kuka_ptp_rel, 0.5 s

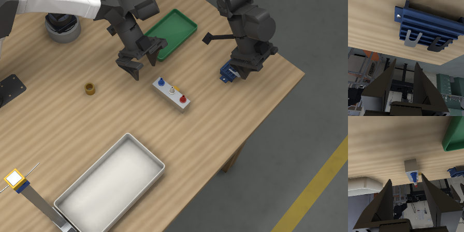R joints 66 23 93 43 124 54, 296 64 917, 63 4 -77, -9 100 -2, 62. L joints 4 14 106 25 95 9, 490 279 918, 58 5 -82, -11 99 -2, 40. Camera 775 -315 1956, -28 30 -91, 68 74 4

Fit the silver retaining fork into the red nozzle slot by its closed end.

R: PTP_REL {A1 0.00, A2 0.00, A3 -0.06, A4 -0.01, A5 0.03, A6 0.06}
L: PTP_REL {A1 0.59, A2 0.00, A3 4.80, A4 -4.87, A5 0.25, A6 -0.18}
L: GRIP(40.4)
